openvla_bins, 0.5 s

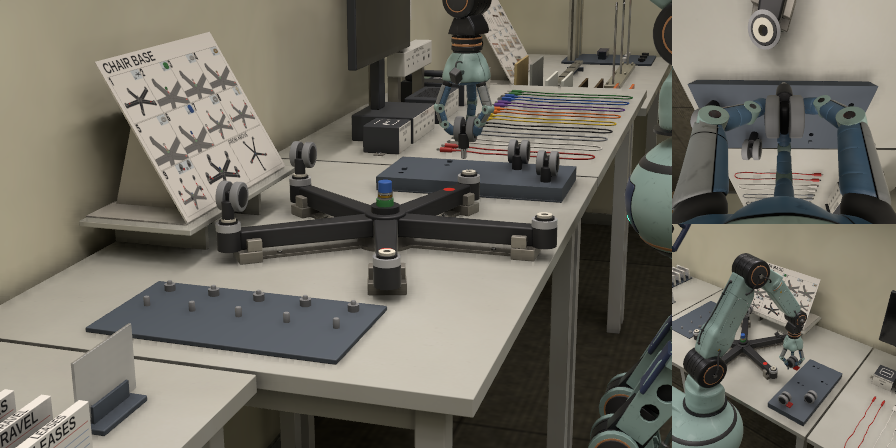R 256 -190 2207, 2 96 27, -65 -19 73, 36, tips 0 -27 145, 24 15 146, -20 12 145. Base. Camera 582, -2 -96 -28

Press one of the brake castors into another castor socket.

133 139 86 127 126 128 39 128 128 128 128 128 128 128 128 128 128 128 128
